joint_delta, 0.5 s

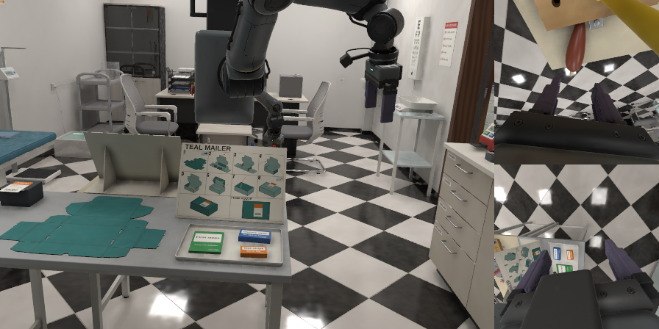R joints 5 126 14 124 -66 42 140, 374 -359 517, 12 19 -97, 2 -98 -19, 94. L joints 15 85 -51 76 -45 -20 137, 316 753 99, 7 41 -91, -85 50 16, 53. Torso joints 557. Base. Camera -84 -1399 681, 12 95 -28, 99 -11 4

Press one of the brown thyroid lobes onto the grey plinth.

L498488499489507496499500 B500500500
